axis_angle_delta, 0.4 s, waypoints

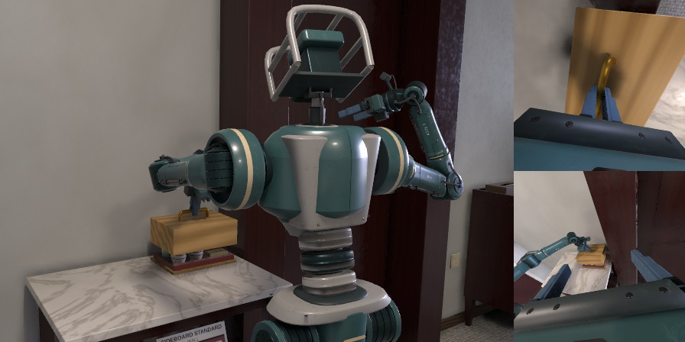R 294 -322 536, 82 46 -35, 45 -89 -10, 110. L 664 56 188, 41 -2 -91, -91 -11 -41, 11. Base. Camera -924 697 582, 86 -48 -14, -49 -87 2

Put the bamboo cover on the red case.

right position: -0.1 0.0 0.0
left position: 0.0 0.0 -0.8; rotation: 0.16 -0.94 -0.29 0.1; gripper: 0.0
base: 0.0 0.0 0.0
